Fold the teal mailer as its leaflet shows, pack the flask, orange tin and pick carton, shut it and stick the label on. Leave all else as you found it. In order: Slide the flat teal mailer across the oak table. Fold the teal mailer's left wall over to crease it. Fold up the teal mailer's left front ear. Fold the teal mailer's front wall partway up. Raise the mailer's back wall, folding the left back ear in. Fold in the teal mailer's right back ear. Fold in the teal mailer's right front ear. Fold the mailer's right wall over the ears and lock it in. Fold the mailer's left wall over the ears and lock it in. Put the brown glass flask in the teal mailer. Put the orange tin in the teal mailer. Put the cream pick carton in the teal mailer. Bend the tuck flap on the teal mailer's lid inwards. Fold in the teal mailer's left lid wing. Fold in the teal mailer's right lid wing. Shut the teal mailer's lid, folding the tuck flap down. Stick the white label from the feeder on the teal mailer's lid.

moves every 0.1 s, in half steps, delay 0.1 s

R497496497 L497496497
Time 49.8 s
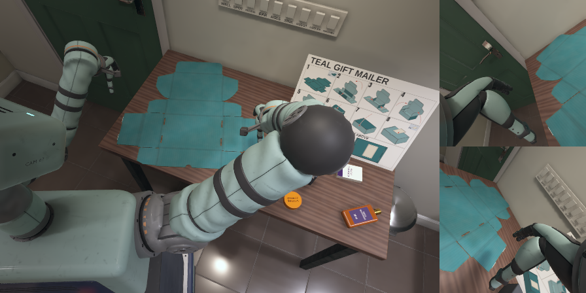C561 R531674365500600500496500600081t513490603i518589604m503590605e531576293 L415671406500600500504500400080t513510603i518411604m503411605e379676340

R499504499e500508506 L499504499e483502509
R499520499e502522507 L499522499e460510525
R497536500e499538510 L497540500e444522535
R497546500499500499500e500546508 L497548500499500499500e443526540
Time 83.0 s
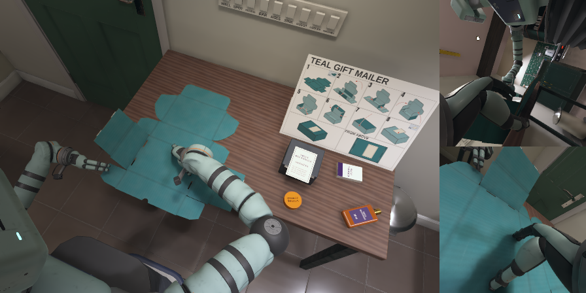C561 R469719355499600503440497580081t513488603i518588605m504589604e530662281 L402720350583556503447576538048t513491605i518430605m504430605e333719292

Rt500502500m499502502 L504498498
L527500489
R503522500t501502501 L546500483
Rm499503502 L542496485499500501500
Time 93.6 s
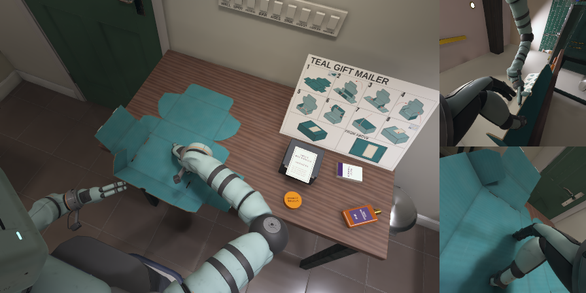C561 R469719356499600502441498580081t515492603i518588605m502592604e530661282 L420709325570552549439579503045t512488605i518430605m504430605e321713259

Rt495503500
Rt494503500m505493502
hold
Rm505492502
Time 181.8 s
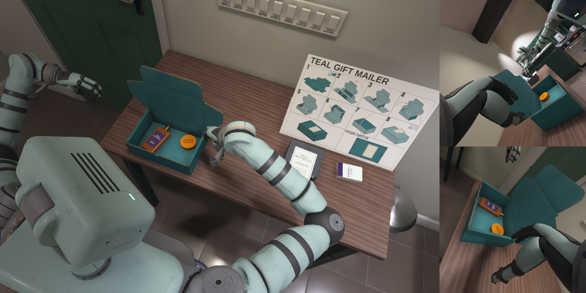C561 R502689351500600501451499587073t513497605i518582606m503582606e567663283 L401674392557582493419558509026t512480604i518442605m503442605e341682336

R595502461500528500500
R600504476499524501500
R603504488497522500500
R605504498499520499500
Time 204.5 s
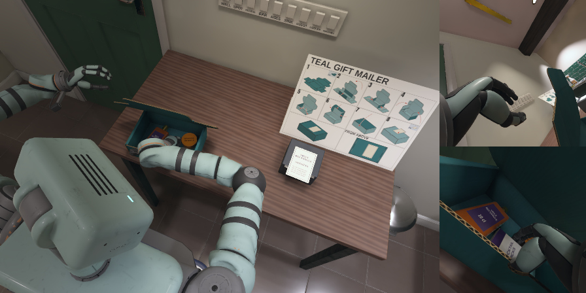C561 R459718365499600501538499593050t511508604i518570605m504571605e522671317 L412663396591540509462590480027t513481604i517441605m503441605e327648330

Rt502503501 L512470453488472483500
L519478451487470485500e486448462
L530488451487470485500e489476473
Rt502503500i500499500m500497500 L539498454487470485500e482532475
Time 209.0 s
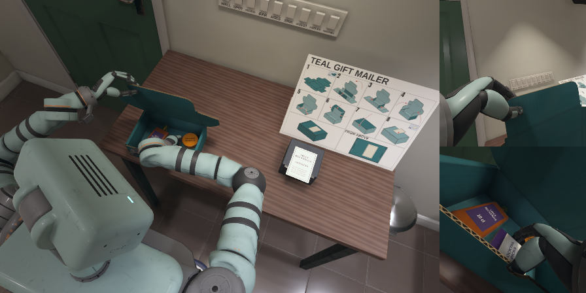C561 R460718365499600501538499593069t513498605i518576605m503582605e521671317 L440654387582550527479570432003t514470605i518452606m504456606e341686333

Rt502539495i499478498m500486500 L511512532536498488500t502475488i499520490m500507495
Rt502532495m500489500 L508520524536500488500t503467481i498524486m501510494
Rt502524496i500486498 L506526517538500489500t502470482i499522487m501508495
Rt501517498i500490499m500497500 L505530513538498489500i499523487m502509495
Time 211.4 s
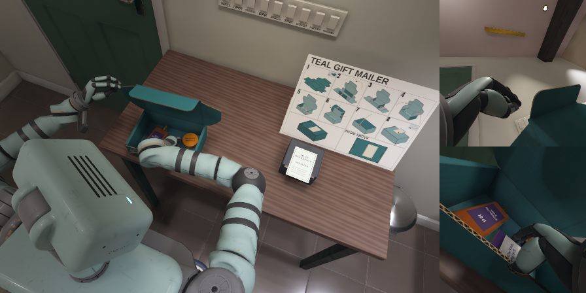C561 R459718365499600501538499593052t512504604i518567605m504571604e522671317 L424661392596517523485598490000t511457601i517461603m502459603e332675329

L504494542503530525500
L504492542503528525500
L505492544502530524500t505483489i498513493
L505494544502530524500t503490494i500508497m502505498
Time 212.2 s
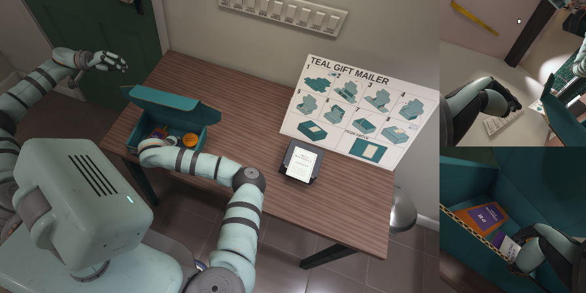C561 R459718365499600501538499593052t512504604i518567605m504570604e521671317 L425662408587547486454588508000t511454599i517464603m503458604e350660352

L506592497503502511500i501499500m500499501
L505602491502500510500t498506502i501498500
L505598491502500510500
L506562494t497505501i502498500
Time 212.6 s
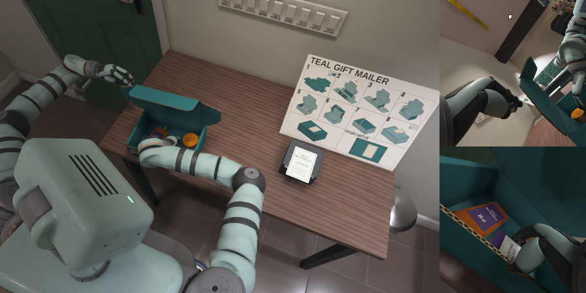C561 R459718365499600501538499593052t512504604i518567605m504570604e521671317 L426680408582555483446584511000t512457600i520461605m503459604e355666354

Lt497505501i502497500
hold
Lt496505501
hold
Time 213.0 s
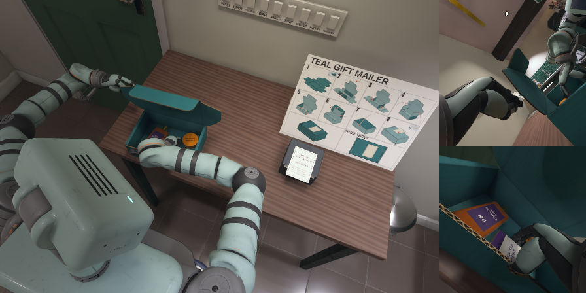C561 R459718365499600501538499593052t512504604i518567605m504570604e521671317 L426689407580557483444582512000t512457599i520461604m503460604e356669354

Lt496505501i502496501
hold
L501500501t496505501
Li502496501
L503498500t495506501
hold
Li503495501
L497502492
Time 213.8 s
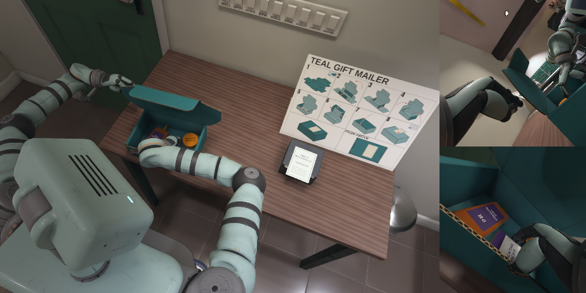C561 R459718365499600501538499593052t512504604i518567605m504570604e521671317 L426688408580557483444582512000t512458598i521461604m503460604e356669354

L492504476
L489504465502498504500
L489500462502500510500
L495498459502500513500
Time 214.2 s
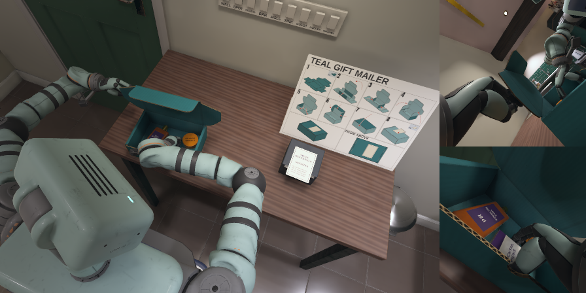C561 R459718365499600501538499593052t512504604i518567605m504570604e521671317 L425689403580558484443581512000t512458598i521461604m503460604e350668351

L500494459502500516500
L506490459503500520500
L512490459505502521500
L512494467503502517500
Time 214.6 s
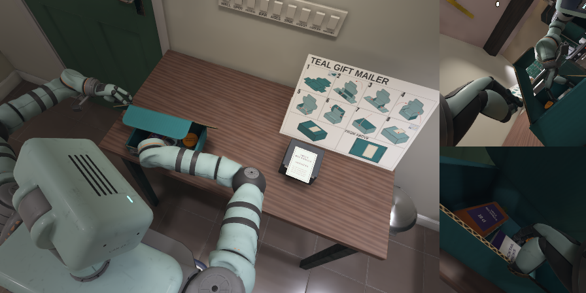C561 R459718365499600501538499593052t512504604i518567605m504570604e522671317 L424689394571570486432572514000t512458598i521462604m503461604e341660345

L508498483t495505501
L507502490
hold
hold
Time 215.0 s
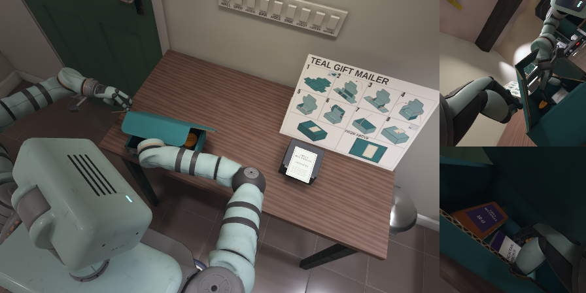C561 R459718365499600501537499593053t511503604i518566605m504570604e522671317 L425688391567573487428568515000t512460598i519466603m503461604e340658345

L497508503497500494500t495507502i505488504m500494502
L486514512497498489500t495517503i506478505m499486503
L482518516497498486500t495529503i505468504m499473503
L481516520497498486500t495532502i504469503m500471502
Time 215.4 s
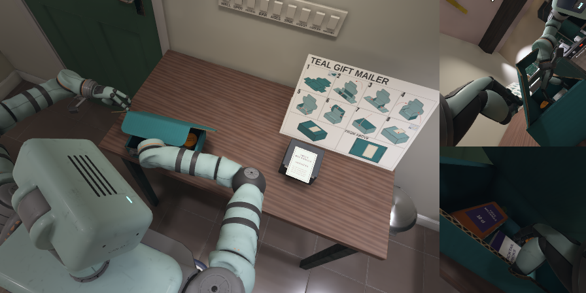C561 R459718365499600501537499593053t511503604i518566605m504570604e522671317 L422690393571569486433573513010t508472600i523450607m502448606e340661344

L482514522497498486500t500524500i500474500m501482499
R504522498t501503501m500503501 L482512522498498487500t501513501i497479498m501489499
R501512499t500501500i500501500m500501500 L485510524498498490500t502504501i495483494
R499502499t500499500 L491506527t502500502i495486493
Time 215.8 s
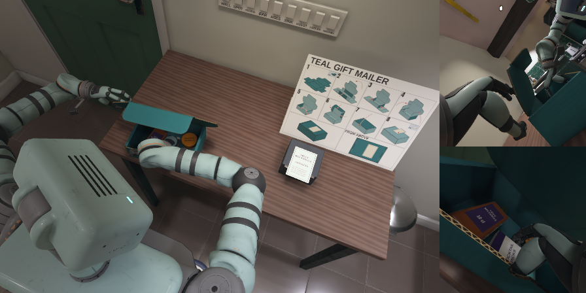C561 R459718365499600501537499593053t511503604i518566605m504570604e521671317 L418692398578561486440579511057t508495602i521422607m503428606e343666346

R499500501i500501500m500502500 L498502528500500497500t503499501i495489492
R500498500t500498500i500502500m500502500 L501496525i499502499
R500496497t500497500i500503500m500503500 L500494514500500500500t502501501i501510504
R500490497t501494500i500509500m500506500 Li502512505
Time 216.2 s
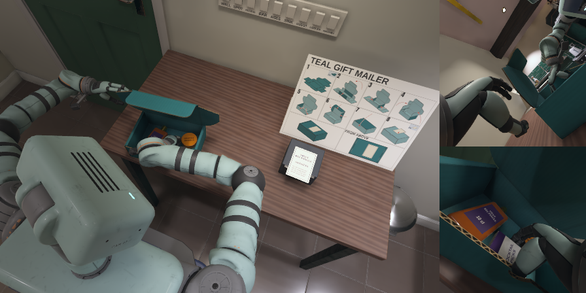C561 R459718366499600501538499593057t511500604i518568605m504572604e521671317 L417693404578560485441580511058t511494603i518419603m503427606e347667349

R501466499503498500500t502497500i500510500
R503440500507494498500t502499500i500506500 Lt501500501
R507432501514488497500t502496500i500508500m500506501 L501498496i500502500
R510432501523482497500i500507501m500507501 Li499501499
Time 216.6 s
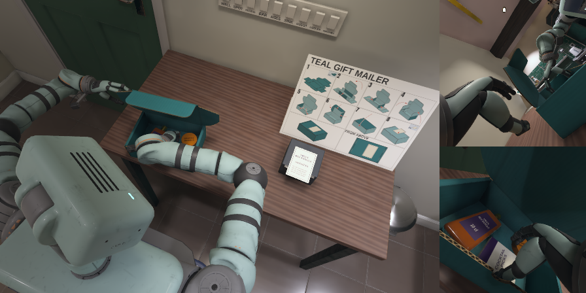C561 R459708366500600507533493594068t512497604i518578605m504578605e523666318 L417693404578560486441580511056t512495604i519426606m503427606e347667349

R513436501527480495500t500498500
R514442502527480495500
R518458501527478498500t500500501i499501500m500502500
R523472499528478499500e550494479
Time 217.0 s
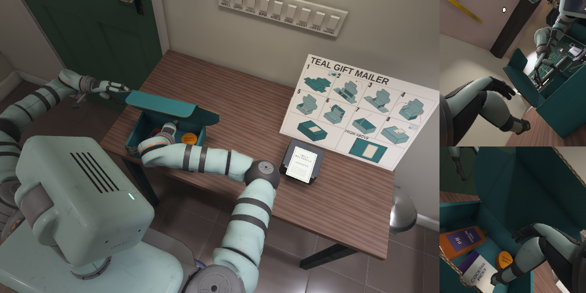C561 R463696368500596528517473595077t513494604i518584606m504584605e532662316 L417693404578560486441580511055t512495604i518427605m503427606e347667349

R525482497530478501500t500499500e553496473
R527486498530478501500
R527486498528478502500
R528486497527478501500
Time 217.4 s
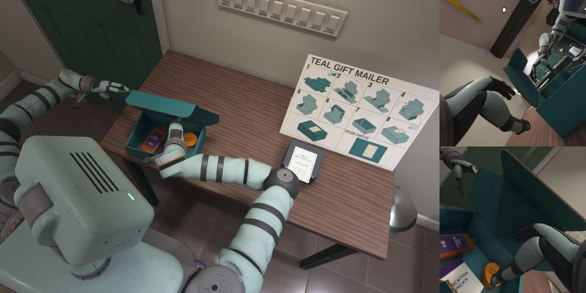C561 R468692369494588548502452588078t513494604i517585606m504584605e543661309 L418693404578560486441580511055t512495604i518427605m503427606e347667349

R531488496525480499500
R537492496521484501500
R545496496513490501500e543488464
R548504496e537484467
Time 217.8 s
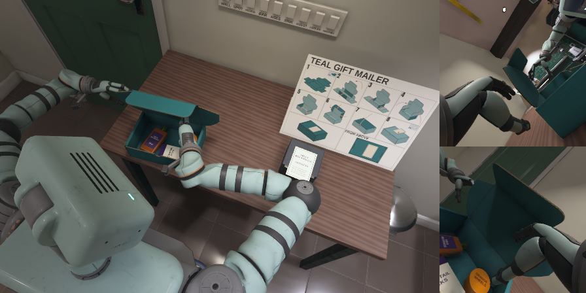C561 R476690369487579559492440579079t513494604i517585606m504585605e554659301 L417693404578560486441580511055t512495604i518427605m503427606e347667349

R537510502e524494478
R521516507500500500500e510504490
R510522507e501512496
R503520503e497514500
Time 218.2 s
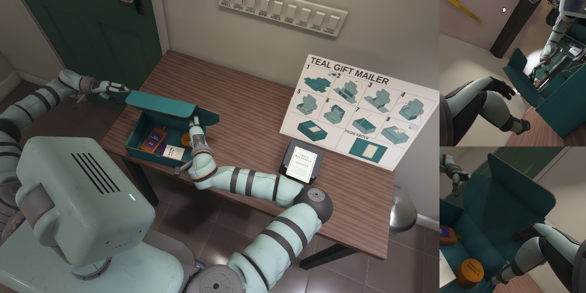C561 R481693370487579560491439579078t513494604i517585606m504585605e557659298 L417693404578560486441580511055t512495604i518427605m503427606e347668349

R500520503e496514502
Rt498494499
R503514506t498489498
Rt497490498
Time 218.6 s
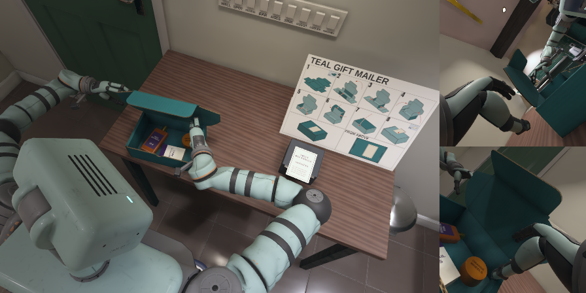C561 R481696370487580559491440580076t514496605i517585606m504585605e557661298 L418693404578560485441580511055t512495604i518427605m503427606e348668349

Rt497493498
hold
Rt497496499 L501494493
Rt497498499 L500494492
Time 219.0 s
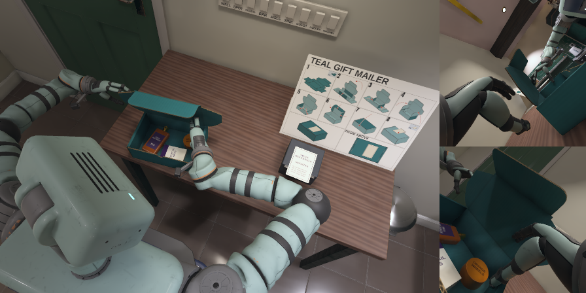C561 R481696370487579560491439579081t513491604i517585606m504585605e557661298 L417693404578560486441580511055t512495604i518427605m503427606e347667349

L500494492
Rt498500500
Rt498501500
hold
Rt498501500
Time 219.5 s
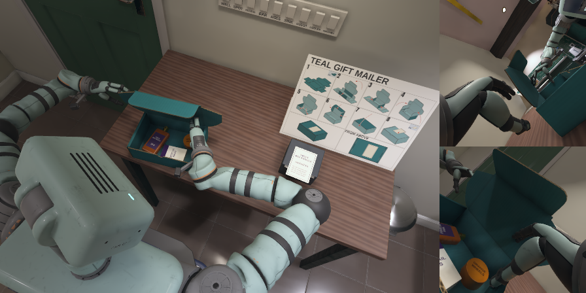C561 R481696370487579559491439579080t513492604i517585606m504585605e557661298 L417692403578560486441580511055t512495604i518427605m503427606e346667348

R501492496t498501500
R503476491500500503500t498502501
R504468490501496501500
R507474493503488494500
R508486497501484490500t501501500
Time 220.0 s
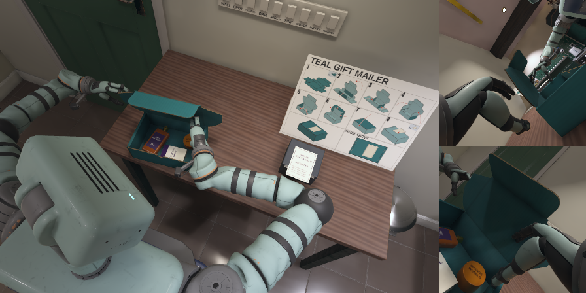C561 R481692369486579560490439579079t511493604i517585606m504585605e559657296 L417692403578560486441580511055t512495604i518427605m503427606e346667348

R510498498501484490500
R507506501501488493500t502500500
R504512501
R501514499e497508503
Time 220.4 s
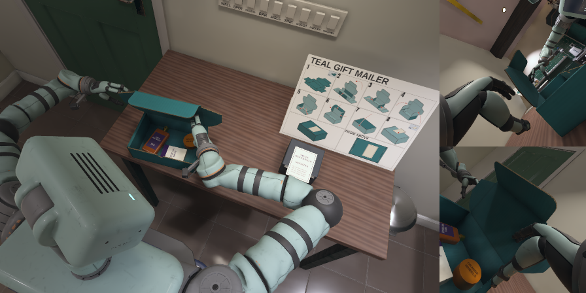C561 R483692370485579559478439576078t512494604i517585606m504585605e561655295 L417692403578560486441580511055t512495604i518427605m503427606e346667348

R500516497e497510503
R500520500e496516502
R502520504e497518500
Rt501495499e497518500
